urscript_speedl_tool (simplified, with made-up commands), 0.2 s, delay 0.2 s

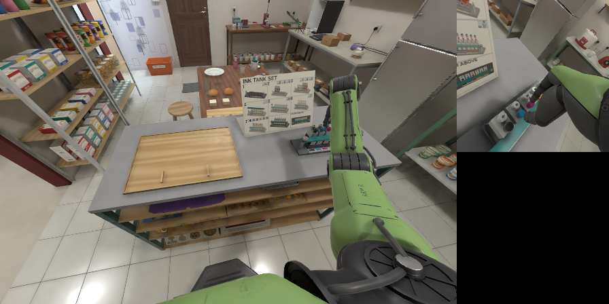R 458 433 566, -2 100 0, 85 2 52, 11, tips 15 28 125, 15 65 126, 6 43 74, -10 41 66. Base. Camera 584, 0 75 66, 100 0 0

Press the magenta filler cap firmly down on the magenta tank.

speedl(in_tool([-0.014, 0.040, 0.077, -0.08, 0.00, -0.01]), a=5)
rq_move(225)
set_thumb([0.000, 0.000, 0.000])
set_index([0.000, 0.000, 0.000])
set_middle([0.000, 0.000, 0.000])
set_ring([0.000, 0.000, 0.000])
set_base([0.000, 0.000, 0.00])
